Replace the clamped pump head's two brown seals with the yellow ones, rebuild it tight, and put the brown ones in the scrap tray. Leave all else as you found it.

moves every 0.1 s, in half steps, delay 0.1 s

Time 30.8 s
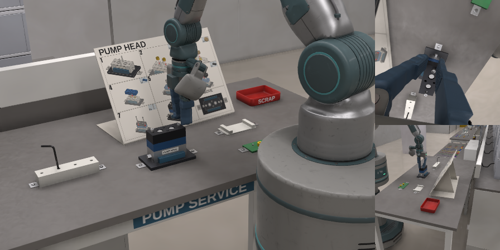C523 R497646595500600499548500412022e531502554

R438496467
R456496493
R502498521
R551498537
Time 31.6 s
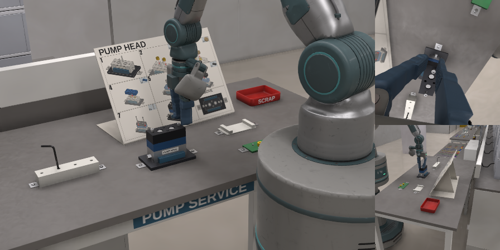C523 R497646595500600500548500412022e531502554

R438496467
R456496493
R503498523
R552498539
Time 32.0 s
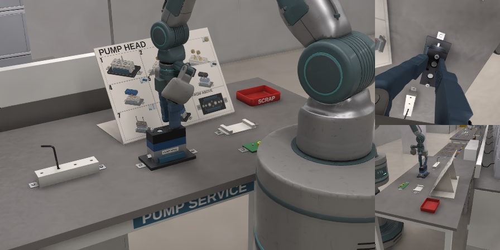C523 R488646590501600501548500412022e526503551

R568498539
R552496518
R504498487
R457498459
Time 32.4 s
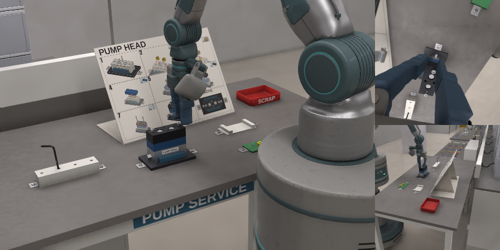C523 R497646595500600499548500412022e531502554

R438496467
R456496493
R503498523
R552498539
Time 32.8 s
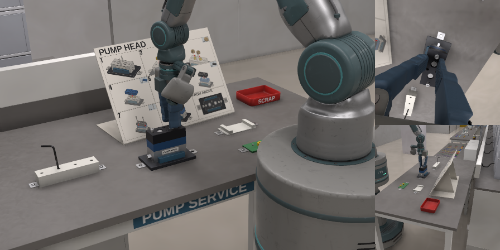C523 R488646590501600501548500412022e526503551

R568498539
R552498518
R504498487
R457496459
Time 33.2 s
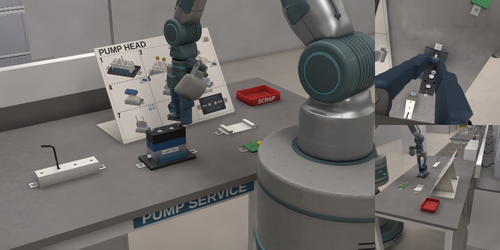C523 R497646595500600499548499412022e531502554

R441496468
R462498497
R500498522
R533496530
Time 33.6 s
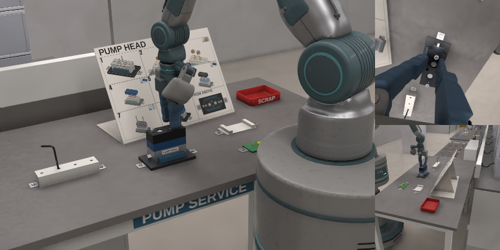C523 R488646590501600500548500412022e526503551

R533496530
R517496520
hold
hold
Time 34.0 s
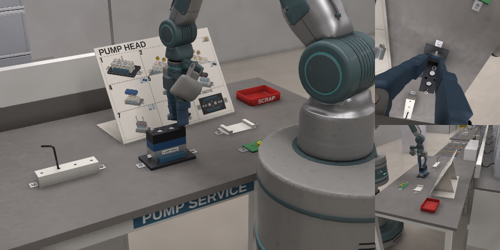C523 R494646593501600499548499412022e529503554

hold
R504496500
R511492490
R511476486
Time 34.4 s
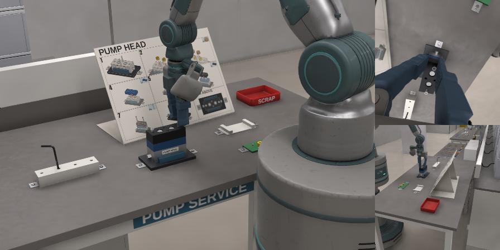C523 R494646594501600499548499413022e529502553

R501458484501502502538
R477460473
R457476459500500500500
R454498459
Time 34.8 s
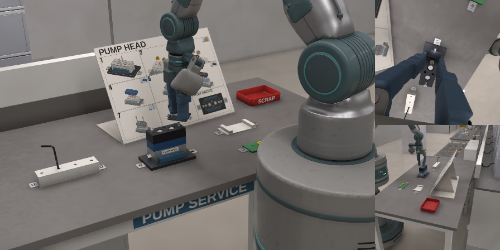C523 R493640590500600500548500412036e532498549

R463510467
R484512481
hold
hold
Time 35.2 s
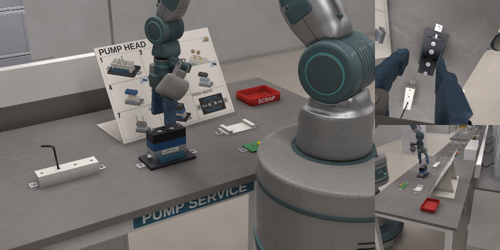C523 R485641584501600500548500412060e527499546

hold
hold
R503514496500500500494
R505532493
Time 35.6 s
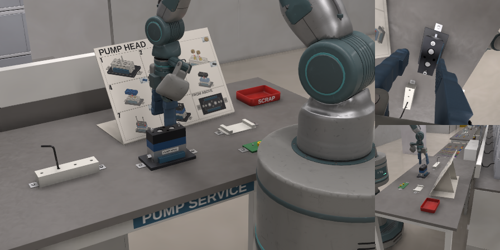C523 R486641584500600500548500412060e527499546

R505546493
R503546496
R501532502
R499516503
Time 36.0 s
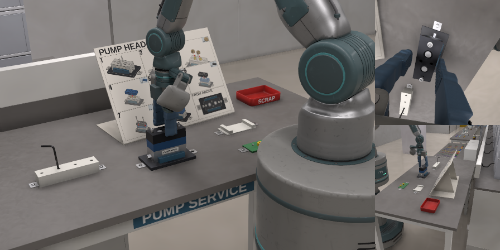C523 R486650583501600500548500412054e523504549

R501504502
hold
hold
R502496499501500502479
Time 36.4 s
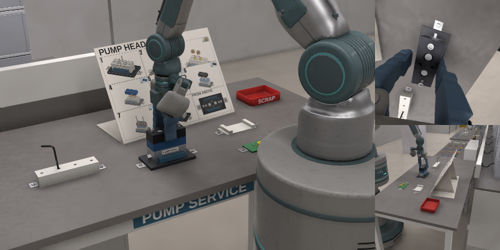C523 R486652584500600500548500412054e521505550

hold
hold
hold
hold
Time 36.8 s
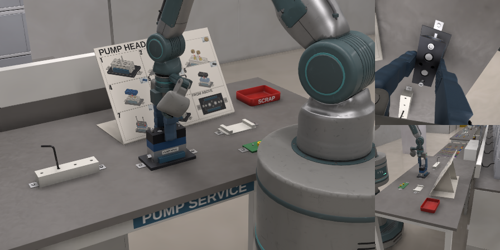C523 R485652584500600500548500412043e522505550

hold
R504478498
R504456498500500500500
R503432496
R501422493
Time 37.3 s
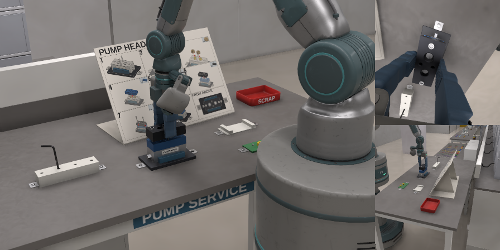C523 R486649584500600500548500412043e524503548

R491420473
R482430448
R470454421
R466478403
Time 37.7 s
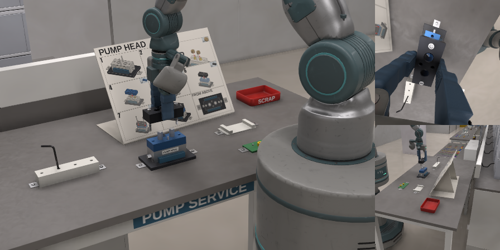C523 R484634579500600500548500412043e530495540

R462496396
R462504396
R467524407
R474548423
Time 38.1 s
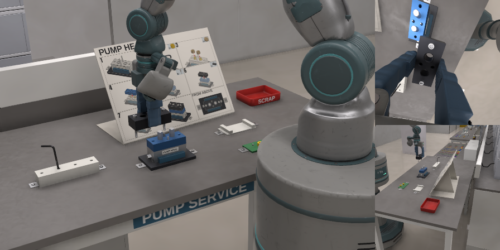C523 R476632559500600501548501412043e527492529

R484578452
R493596479
R500604496
R502600499
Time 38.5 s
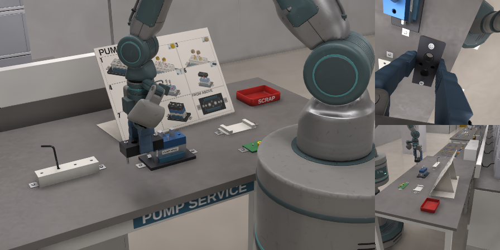C523 R472647548501600500548500412043e516499528

R504586498
R504568498
R502544499
R502526499501502502510
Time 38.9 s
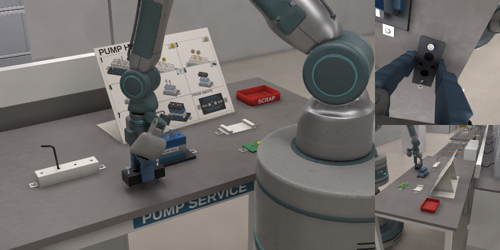C523 R472665548500600500548500412043e504511533

R502510499
R504502498500500500500
hold
hold
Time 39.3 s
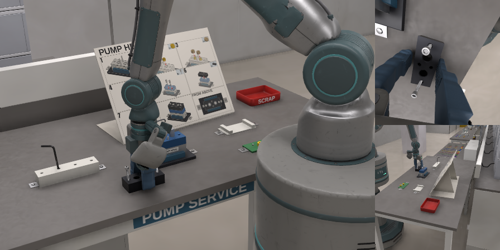C523 R472669548500600500547500412054e502514534

hold
hold
R503494496
R503486496
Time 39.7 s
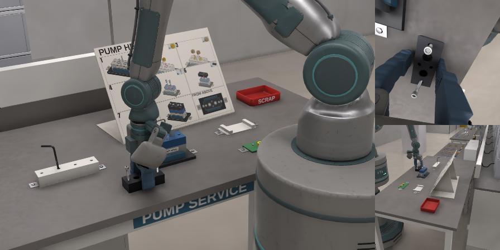C523 R472669548500600500548500412054e502514534

R503466496
R504444498
R504418500
R505402509500500500482
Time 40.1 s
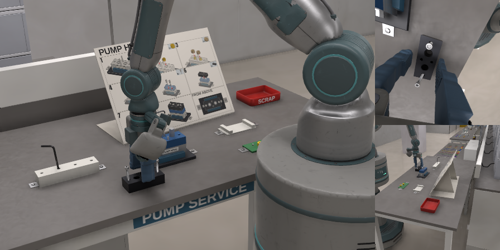C523 R472661548500600500548500412054e505510532

R509404536
R514420567
R520448595
R522470608
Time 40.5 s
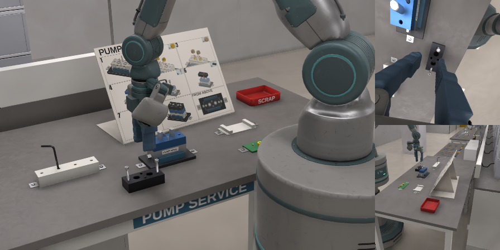C523 R474644557500600500548500412036e518499531

R523482614
R523488610
R520502587
R513514556
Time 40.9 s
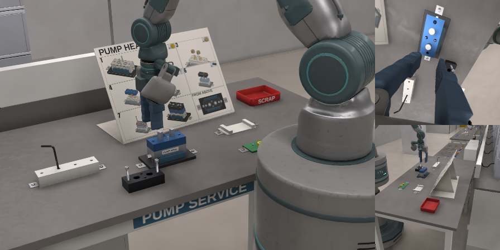C523 R478641579500600499548499412036e523500542

R507514526
hold
hold
hold
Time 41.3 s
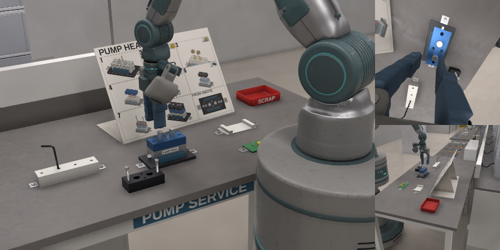C523 R479643584500600500548500412036e523502546

hold
R504512498500500500489
R504526495
R504538495
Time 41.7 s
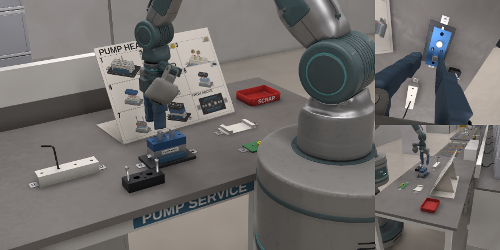C523 R479645584500600500548500412028e522502546

R502538499
R501530502
R499516503
R501504502
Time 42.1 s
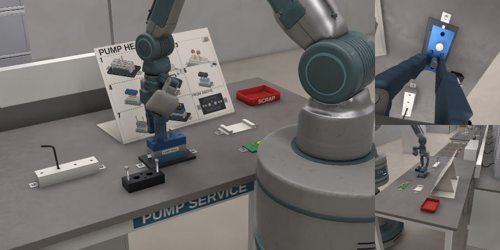C523 R479652584500600500548500412025e519507550

hold
hold
R502498499501500502483
hold
hold
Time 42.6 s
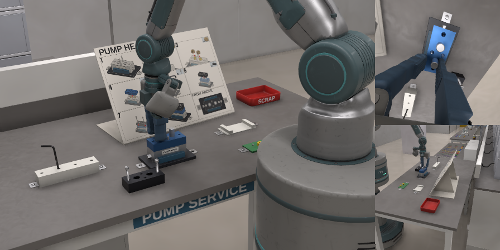C523 R479653584500600500548500412025e518508550

hold
R502496499
hold
hold
hold
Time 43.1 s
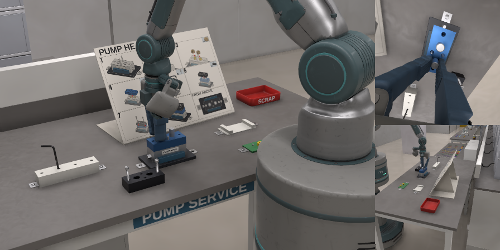C523 R479653584500600500548500412013e518507550

R504476498
R504454498
R504436498
R499430498
R483422493
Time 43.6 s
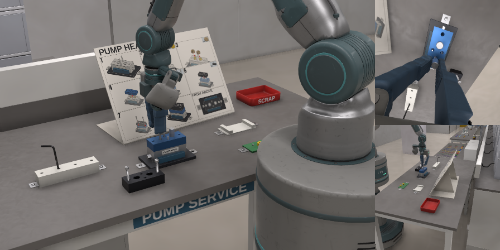C523 R479645584499600500548501412013e522503547

R461420486
R433440479
R411466472
R399488469
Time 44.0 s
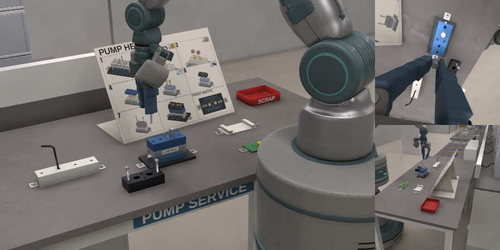C523 R471631582499600501548501412013e525498541

R394494469
R396494468
R396494468
R396492468
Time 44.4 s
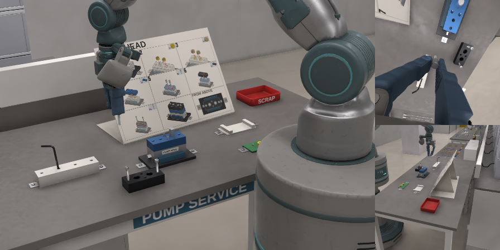C523 R450630576500600500548500412013e514504538

R398498467
R408516471
R423540477
R451568485
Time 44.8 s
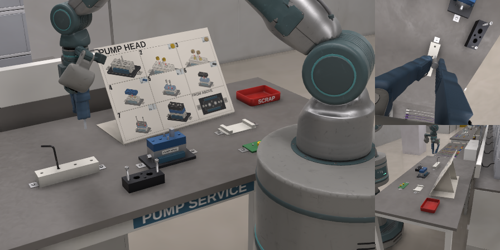C523 R429630570500600500548500412013e502514536

R478586493
R496582497
R502560499
R502530499
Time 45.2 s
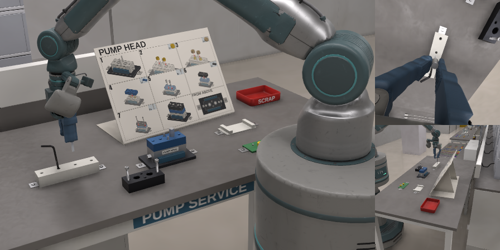C523 R422646568500600500548500412013e494526537

R504510498
hold
hold
hold
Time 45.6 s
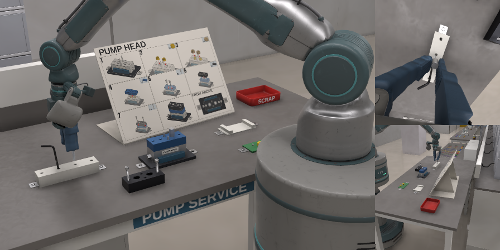C523 R422650568500600500548501412013e493528537

R504504498
R505512497
R505516497
R504516498
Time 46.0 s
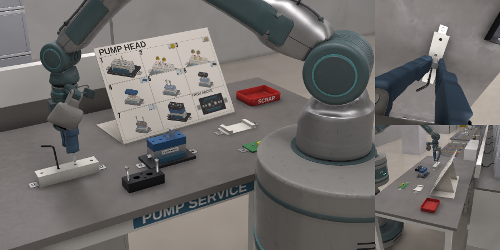C523 R422652568500600500548500412013e492529538

R502524499
R502532499
R502528499
R504516498
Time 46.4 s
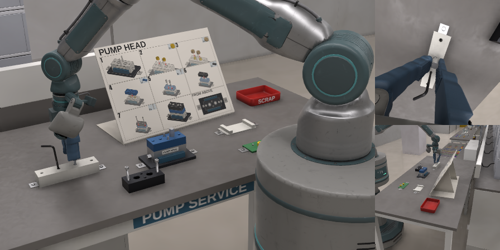C523 R422658568500600500548500412013e491532538

R504504498
hold
hold
R502496499499500498511
hold
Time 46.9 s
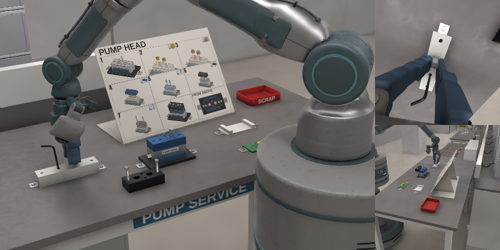C523 R422660568500600500548501412013e490533538

hold
hold
hold
hold
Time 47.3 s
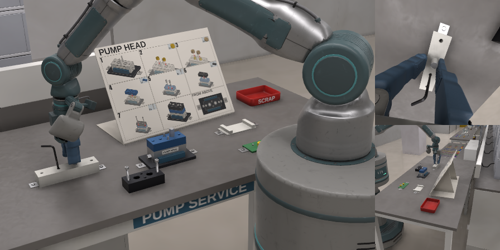C523 R422660568500600500548500412024e490534539

R504494498
R503486496
R503468496
R505446497
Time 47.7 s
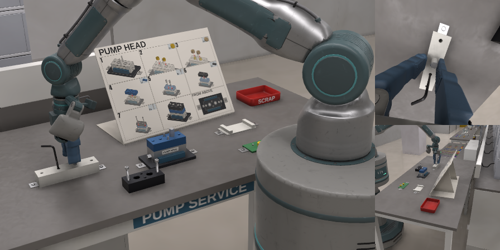C523 R422659568500600500548500412024e490533538

R509420500
R515406503500502500511
R538414512
R566438520500500500500
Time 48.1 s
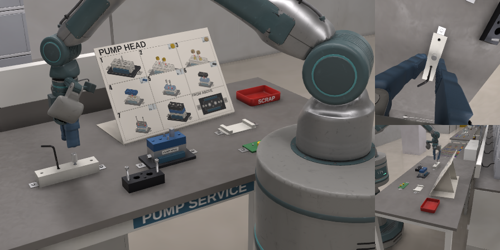C523 R424645568500600500547500412024e495524537

R591466527
R604488532
R608500534
R609502536
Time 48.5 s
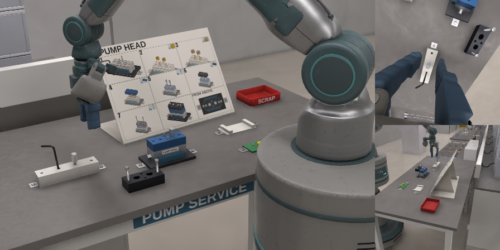C523 R439637573499600500547500412035e506512538

R610502533
R610502533
R610502533
R609502536
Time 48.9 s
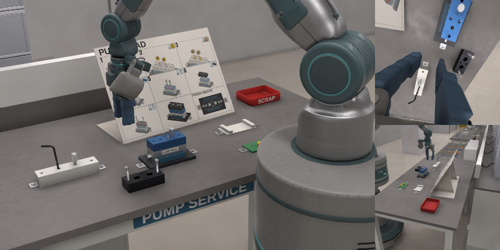C523 R461638580499600500547500412035e516505542

R608504534
R602506533
R580514524
R553522515
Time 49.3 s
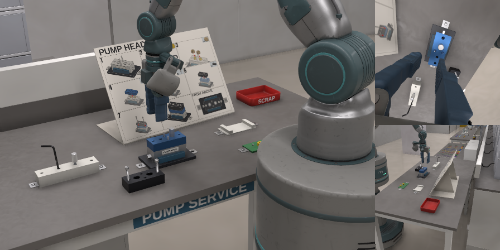C523 R482639588499600500548500412035e527500547

R523518506
hold
R502498499
hold
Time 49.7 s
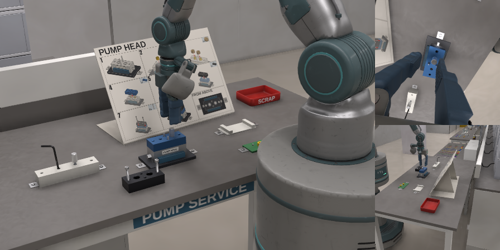C523 R489643590500600500548500412035e528501549

hold
R503510496500500500489
R504526495
R504538495
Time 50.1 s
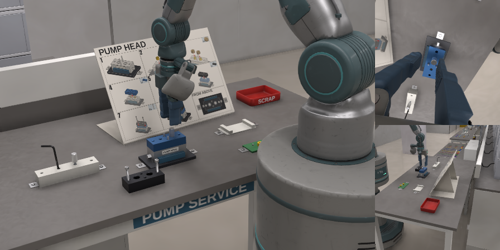C523 R489645589500600500548500412034e528501550

R504540498
R501530502
R501516502
R501504502
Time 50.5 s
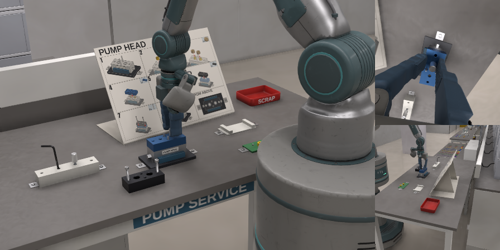C523 R489652590500600500548500412024e524505553

R502500499
hold
R502498499500500500483
hold
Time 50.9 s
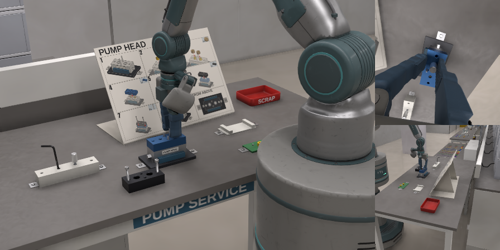C523 R489653590500600500548500412024e524506554

hold
hold
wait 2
R502474499
R502450499
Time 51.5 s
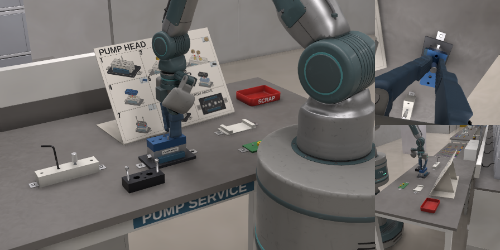C523 R489652590500600500548499412013e524506554

R498428496
R490424494
R461434486
R430454478
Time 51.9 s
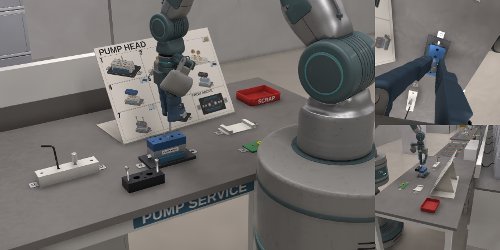C523 R487639589500600500547500412013e529500548

R402478472
R390496469
R386506467
R388506466
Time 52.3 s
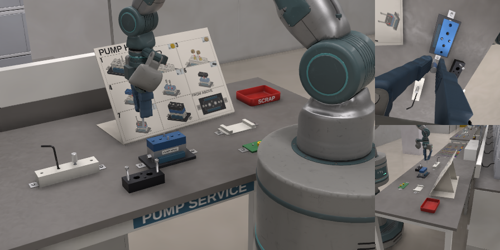C523 R467636584501600500547499412013e522502544

R388506466
R389508467
R399528471
R417548475
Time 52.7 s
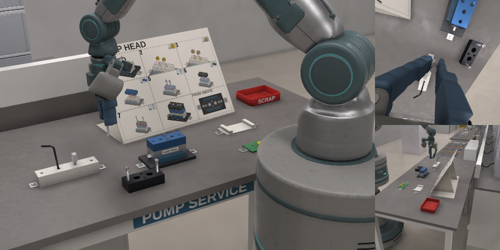C523 R444638577501600500547499412013e509510541

R449562484
R478556493
R499534498
hold
